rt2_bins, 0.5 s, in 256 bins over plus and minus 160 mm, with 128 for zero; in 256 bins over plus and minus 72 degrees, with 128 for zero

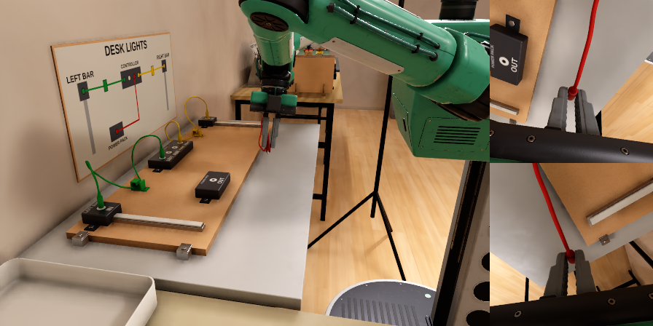R 512 -338 132, 7 -34 -94, 94 -29 17, 10. L 464 130 129, 5 30 -95, -98 -18 -11, 11. Base. Camera 330 992 425, 20 -90 -37, -98 -22 -1

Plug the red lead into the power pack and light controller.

0 192 205 117 158 110 99 255 157 144 116 96 118 144 255 128 128 128
